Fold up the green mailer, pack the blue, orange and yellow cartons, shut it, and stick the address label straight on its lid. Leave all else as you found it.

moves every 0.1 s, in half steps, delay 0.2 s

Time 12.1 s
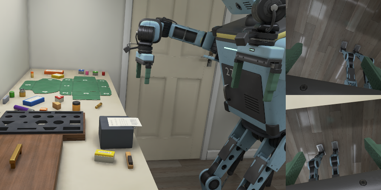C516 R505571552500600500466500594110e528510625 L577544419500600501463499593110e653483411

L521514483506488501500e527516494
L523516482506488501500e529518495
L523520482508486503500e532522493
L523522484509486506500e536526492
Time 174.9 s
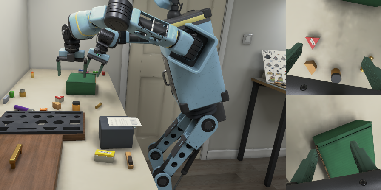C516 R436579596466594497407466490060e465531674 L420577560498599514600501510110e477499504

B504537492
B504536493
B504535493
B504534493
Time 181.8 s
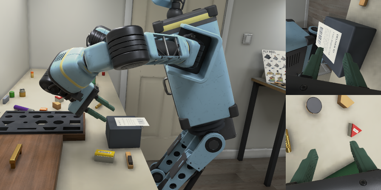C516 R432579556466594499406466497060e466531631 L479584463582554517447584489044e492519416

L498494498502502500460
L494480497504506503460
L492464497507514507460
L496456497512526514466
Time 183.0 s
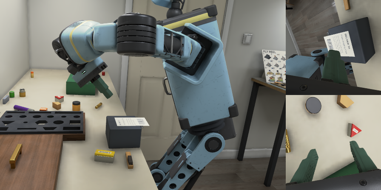C516 R431579556466594499406466497060e466531631 L479566461568573494433565536000e497511414

hold
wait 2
L498498502
hold
hold
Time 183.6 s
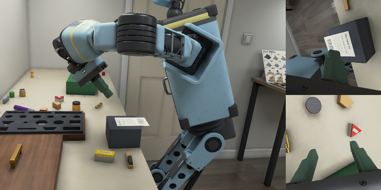C516 R431579556466594499406466497060e466531631 L479566461568573494433565536000e497511414

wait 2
B500498501
B499494502
B498490504
B497487505
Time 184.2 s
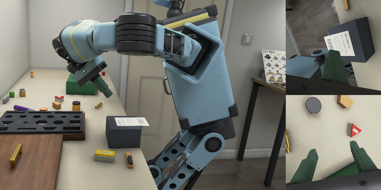C516 R431579556466594499406466497060e466531631 L479566461568573494433565536000e497511414

B496483507
B495480508
B494477509
B493475510
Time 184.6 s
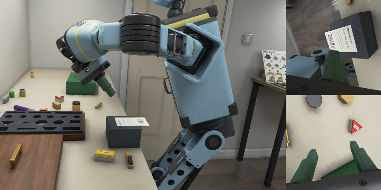C516 R432579559466594499406466495060e466531636 L481566466568573495433565535000e501511419

B493472512
B493470513
L500500500 B492468514
B491466514
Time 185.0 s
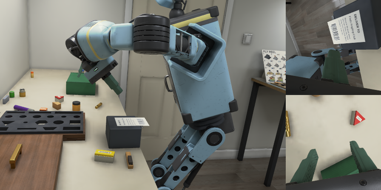C516 R435579566466594497406466492060e466531644 L487566474568573497432565532000e508511428

B491464514
B491463515
B491462516
B491462516
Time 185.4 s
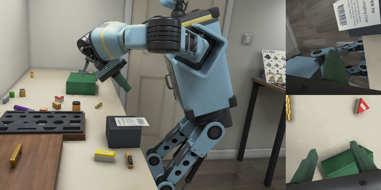C516 R439579576466594496407466488060e466531655 L495566486569573500430565529000e517511441

B491462516
B491462516
B491462515
B490463515
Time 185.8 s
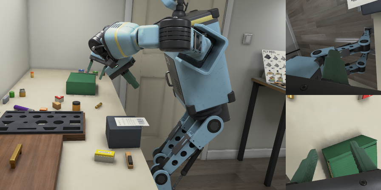C516 R442579587466594494407466484060e466531667 L502566500568573503429565526000e527511456

B491464515
B492466514
B492467513
B492469513
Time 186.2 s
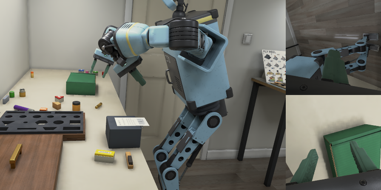C516 R444579598466594493408466479060e464531679 L509566514568573507428565523000e536511471

B493472512
B494474511
B494477510
B495480508
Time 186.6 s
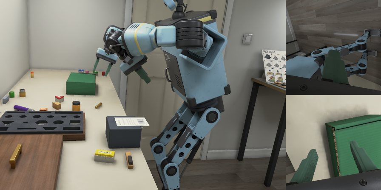C516 R446579607467594491409466476060e463531689 L514566526568573509427565520000e542511484

B496483507
B496486506
B497489504
B498493503
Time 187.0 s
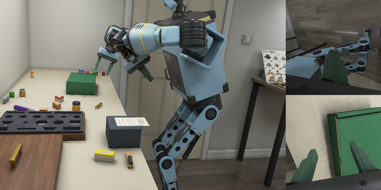C516 R447579613467594490410466473060e462531695 L517566534568573511427565518000e547511493

hold
hold
L501502496502502502510
L500504490506510511507
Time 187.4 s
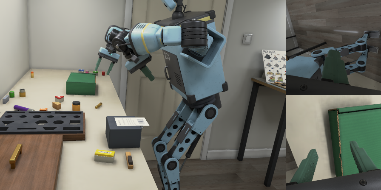C516 R448579616467594490410466472060e461531698 L518566537567573512426565517000e548511496

L499508482512520522511
L501512472517530533500
L500514465520536540508
L500514464523540544500
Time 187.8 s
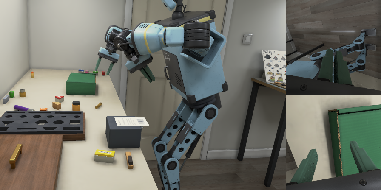C516 R447579615467594490410466473060e461531698 L518567534562578511423558526011e552512494

L498512463523542544508
L498512463523542544500
L498512465523542546507
L499512467523542546500
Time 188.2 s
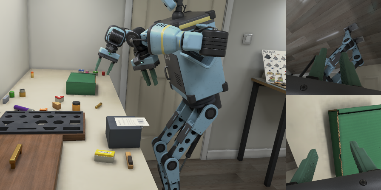C516 R448579615467594490410466472060e461531698 L518570527537592510421525557027e568517491

L499510467525542545507
L499508467523542544500
L497508467523542546508
L499508469523542544500e563540521
